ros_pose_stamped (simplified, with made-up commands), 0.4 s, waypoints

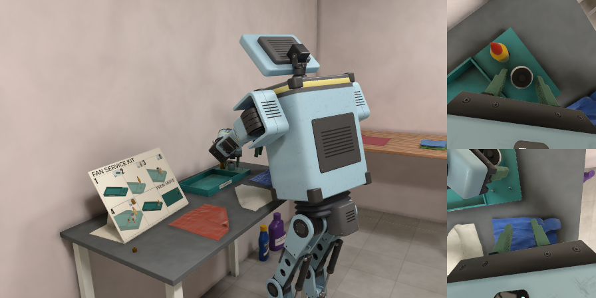R 488 -139 128, 19 8 -98, 43 -90 1, 39. L 610 -39 59, 36 -20 -91, -50 -87 -1, 58. Base. Camera -1000 1100 635, 80 -54 -24, -57 -82 -4
right_pose: {position: {x: 0.4878, y: -0.1386, z: 0.1281}, orientation: {x: -0.969, y: -0.222, z: -0.102, w: 0.016}}
right_gripper: {position: 0.0394}
left_pose: {position: {x: 0.6097, y: -0.0391, z: 0.0588}, orientation: {x: 0.944, y: -0.254, z: 0.207, w: 0.051}}
left_gripper: {position: 0.0584}
base: {forward: 0.0000, left: 0.0000, turn_left: 0.000}

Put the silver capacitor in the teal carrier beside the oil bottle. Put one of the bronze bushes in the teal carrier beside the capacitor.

right_pose: {position: {x: 0.4899, y: -0.1337, z: 0.1267}, orientation: {x: -0.969, y: -0.222, z: -0.102, w: 0.016}}
left_pose: {position: {x: 0.5832, y: -0.0038, z: 0.1037}, orientation: {x: 0.953, y: -0.227, z: 0.195, w: 0.049}}
left_gripper: {position: 0.0554}
base: {forward: -0.0001, left: 0.0001, turn_left: 0.000}
